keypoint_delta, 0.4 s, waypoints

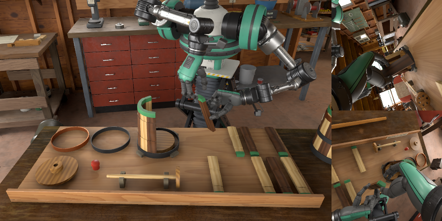R 114 400 790, 37 90 24, -75 44 -50, 33, tips 15 23 125, 24 70 126, 6 71 126, -10 40 66, -22 39 60. L 163 519 827, -77 39 -50, 55 0 -84, 29, tips 15 -25 124, 24 -69 125, 6 -69 125, -10 -43 56, -22 -42 51. Base. Camera 1440, 0 52 86, 100 1 0

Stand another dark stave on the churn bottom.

R509520505487506496505495508t500507499i499496500m501497499r500500499l501500499 L500500500491500513508500488t502478494i499512497m500511496r500500500l501501501 B500500500
